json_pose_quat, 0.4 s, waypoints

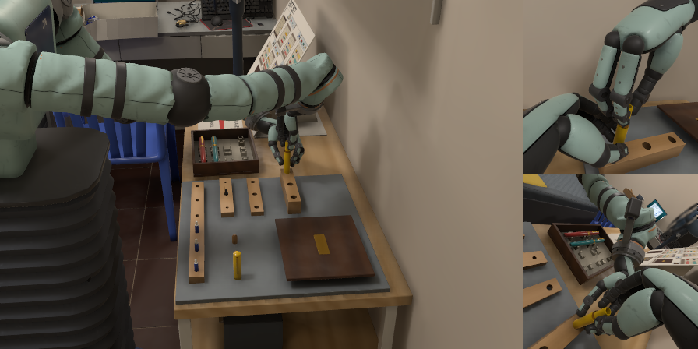R 554 42 109, 0 -1 -100, -29 96 -1, 8, tips 13 30 105, 20 50 105, 5 50 105. L 552 48 66, -1 -82 -57, -100 1 0, 11, tips 13 -27 104, 20 -51 105, 6 -50 105. Base. Camera 391 -1082 661, 8 87 -48, 100 -9 0
{"right": {"position": [0.554, 0.042, 0.109], "rotation": [0.001, -0.147, 0.989, -0.004], "gripper": 0.008, "thumb": [0.013, 0.030, 0.105], "index": [0.020, 0.050, 0.105], "middle": [0.005, 0.050, 0.105]}, "left": {"position": [0.552, 0.048, 0.066], "rotation": [0.328, 0.626, -0.629, 0.325], "gripper": 0.011, "thumb": [0.013, -0.027, 0.104], "index": [0.020, -0.051, 0.105], "middle": [0.006, -0.050, 0.105]}, "base": [0.000, 0.000, 0.000]}

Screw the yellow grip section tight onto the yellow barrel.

{"right": {"position": [0.553, 0.041, 0.109], "rotation": [0.002, 0.194, 0.981, -0.005], "gripper": 0.000, "thumb": [0.014, 0.040, 0.101], "index": [0.020, 0.046, 0.104], "middle": [0.005, 0.045, 0.103]}, "left": {"position": [0.552, 0.047, 0.066], "gripper": 0.000, "thumb": [0.013, -0.032, 0.103], "index": [0.019, -0.049, 0.105], "middle": [0.005, -0.047, 0.105]}}
